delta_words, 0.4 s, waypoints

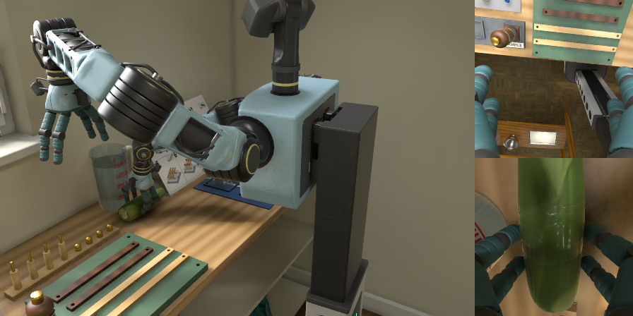R -351 782 1376, -17 98 12, 82 21 -53, 57, tips 18 -38 131, 19 35 131, -19 36 131, -19 -37 131. L -343 359 881, 0 100 0, 45 0 89, 112, tips 19 66 131, 19 -66 131, -19 -66 131, -19 66 131. Base. Camera 824, -1 41 91, 100 2 0

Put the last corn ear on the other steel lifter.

R right 1 away 1 close 18t500525494i500465489m500466489r500536490 L right 0 tipaway 0 B500500500
